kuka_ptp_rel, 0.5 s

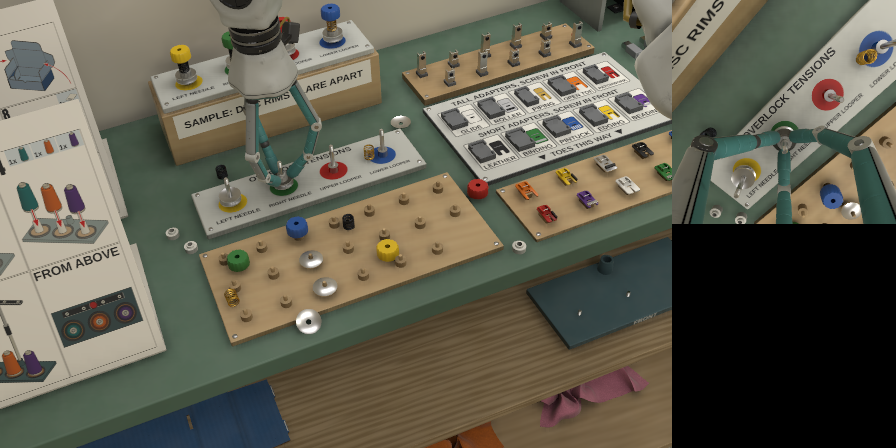R joints 34 104 -60 75 -70 67 37, 320 -721 29, 0 0 -100, -39 92 0, 13, tips 0 -12 199, 12 7 199, -12 7 199. Torso joints 349. Base. Camera 368 112 732, -10 -71 -70, -97 22 -9

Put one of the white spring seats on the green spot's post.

PTP_REL {A1 -0.02, A2 -0.07, A3 -0.01, A4 -0.09, A5 0.01, A6 -0.02, A7 -0.05}
GRIP(15.6)
SET_thumb({thumb_x 0.0, thumb_y -3.9, thumb_z 0.6})
SET_index({index_x 4.6, index_y 2.2, index_z -0.1})
SET_middle({middle_x -4.8, middle_y 2.2, middle_z 0.0})
